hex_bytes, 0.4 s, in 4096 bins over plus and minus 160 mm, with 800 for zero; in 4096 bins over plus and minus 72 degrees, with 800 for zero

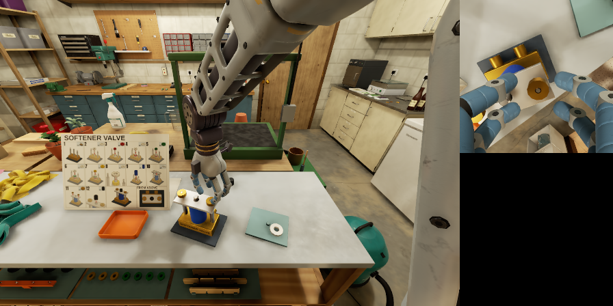R -56 370 363, 0 100 1, 76 1 -65, 38, tips 19 -27 147, 18 27 147, -18 27 147, -18 -27 147. Camera 551, 0 54 84, 100 0 0

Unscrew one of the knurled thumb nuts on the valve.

7C48178217FE800838B21800800800800800800800800800800800800
